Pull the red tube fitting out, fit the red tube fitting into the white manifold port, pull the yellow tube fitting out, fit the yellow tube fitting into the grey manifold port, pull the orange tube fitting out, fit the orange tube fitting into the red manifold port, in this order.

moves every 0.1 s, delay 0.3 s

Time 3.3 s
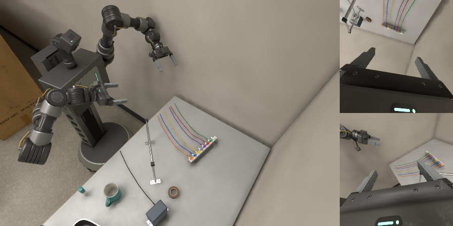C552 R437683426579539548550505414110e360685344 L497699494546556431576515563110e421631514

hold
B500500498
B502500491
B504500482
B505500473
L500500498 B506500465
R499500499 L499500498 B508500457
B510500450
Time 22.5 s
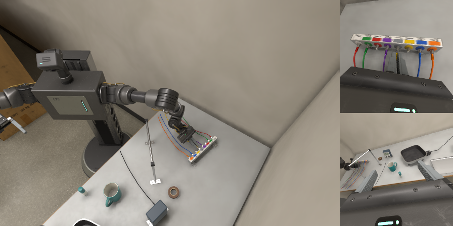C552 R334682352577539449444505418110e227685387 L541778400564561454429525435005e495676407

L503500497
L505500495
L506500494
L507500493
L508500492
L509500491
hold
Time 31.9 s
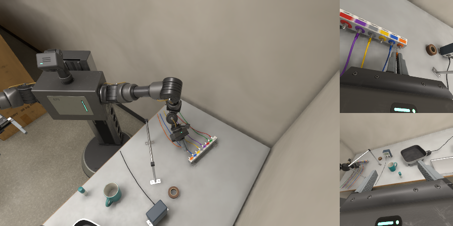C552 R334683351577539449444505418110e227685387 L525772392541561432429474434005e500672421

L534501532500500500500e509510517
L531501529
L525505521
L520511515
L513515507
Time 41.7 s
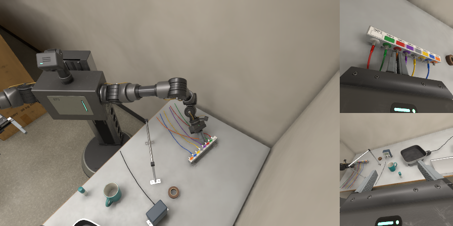C552 R334683351577539449443505418110e227685387 L553778408541561432429474435005e508683433

L500499500
hold
R500500500 L499498499
L498495501
L496489502
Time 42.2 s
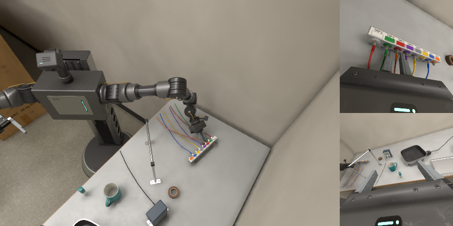C552 R334682352577539449444505418110e227685387 L554778408541561432429474435018e508683434

L493484503
L488484498
L481489490
L479495485
L480500483
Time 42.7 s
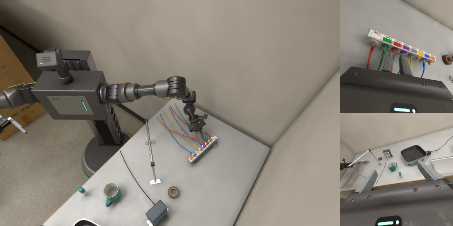C552 R334682352577539449444505418110e227685387 L551773409541561432429474435018e506680432

L484504485
L490507488
L496509491
L500512494
L501512495
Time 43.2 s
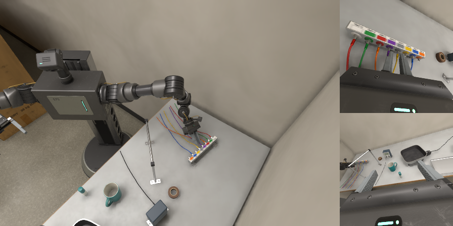C552 R334682352577539449443505418110e227685387 L542772402541561432429474435018e503675428

L501510496
L500506497
hold
hold
L500500500500500500482
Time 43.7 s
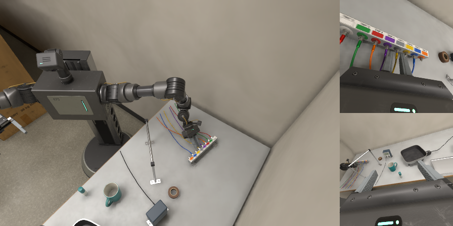C552 R334682352577539449444505418110e227685387 L542778399541561432429474435018e505678428

hold
hold
hold
hold
hold
hold
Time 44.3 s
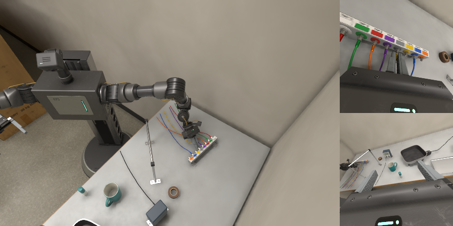C552 R334682352577539449444505418110e227685387 L542778398541561432429474435005e505679428

hold
L501500499
L502500497
L503500495
L504500493
L506500491
L506500491
L506500491
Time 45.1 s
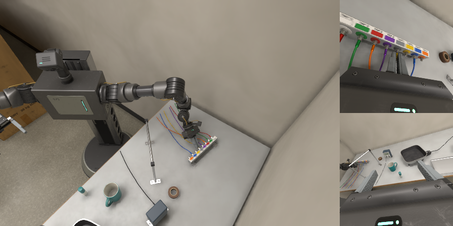C552 R334682352577538449444505418110e227685387 L542778398540561432429474435005e505679428

R502501498 L506501491
L506500490
hold
hold
hold
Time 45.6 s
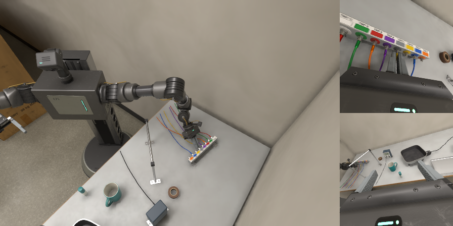C552 R334682352577538449444505418110e227685386 L542778398540562432429474434005e505678427

L506500491
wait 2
L504500494
L502499496
L500499499
L499499501
L498499501
hold
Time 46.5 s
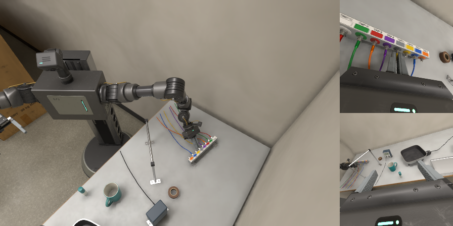C552 R334682352577539449443505418110e227685387 L542778398540562432429474435005e505678427

L498499501
hold
hold
L499499501500500500513
L499499500
L500499500
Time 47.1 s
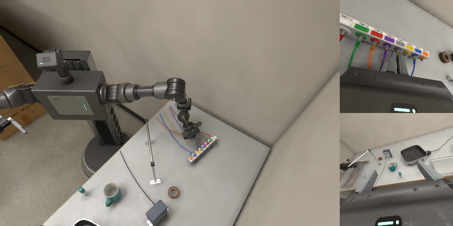C552 R334683351577539449443505418110e227685387 L542778398541561432429474435005e505679428

L500499500
L499496501
L498491503
L497484505
L495478507500500500531
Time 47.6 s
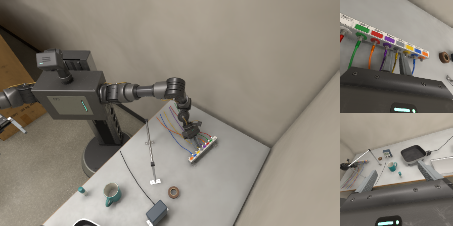C552 R334683352577539449444505418110e227685387 L542778398541561432429474435018e505679428

L493476510e491481501
L491475512500500500540
L488475514500500500540e491479506
L487475514500500500540e491476513
L489480511499500500540e493480514
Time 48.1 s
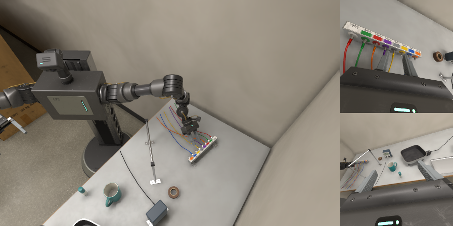C552 R334683351577539449444505418110e227685387 L540769402541561432429474434043e502672427

L493487508500500501531
L497494504
L500498501500501500500
hold
hold
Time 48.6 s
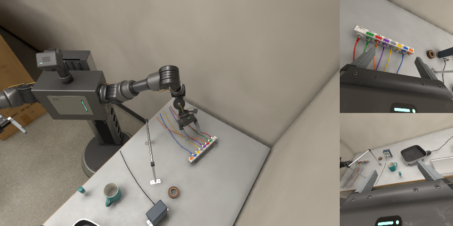C552 R334683352577539449444505418110e227685387 L535759407541561432429474434110e498663431

hold
hold
hold
hold
hold
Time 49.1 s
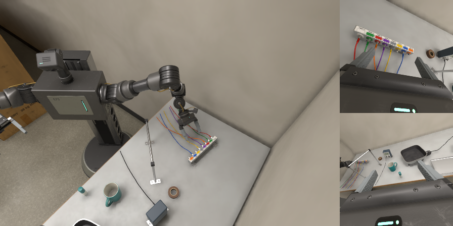C552 R334683352577539449444505418110e227685387 L535758407540561431428474435110e497662431

hold
hold
hold
hold
hold
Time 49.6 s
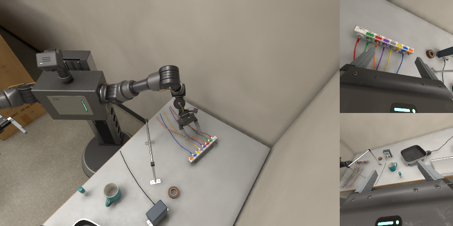C552 R334683352577539449444505418110e227685387 L535758407540561431429474435110e498662431

done
